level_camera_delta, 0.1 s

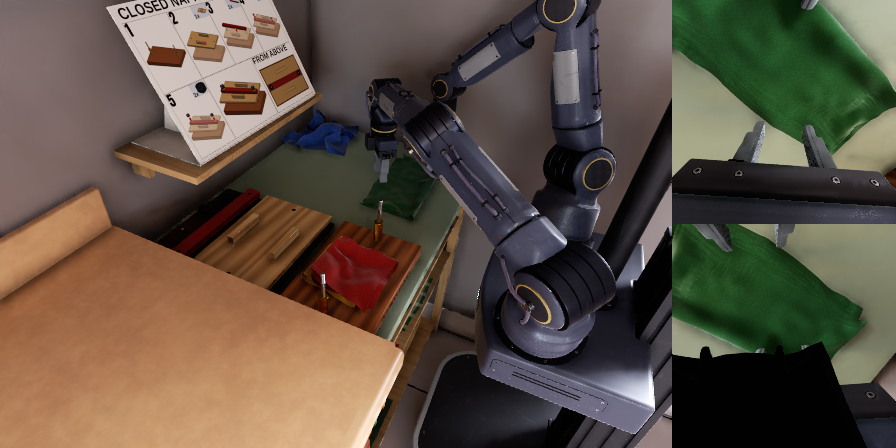R 261 618 1091, -10 99 7, -15 -8 99, 44. L 131 632 1052, 1 100 -2, 16 -2 -99, 47. Base. Camera 680, 1 61 79, 100 -1 0

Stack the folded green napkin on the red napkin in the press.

R501504485498517503503 L503504509501517499499 B500500500
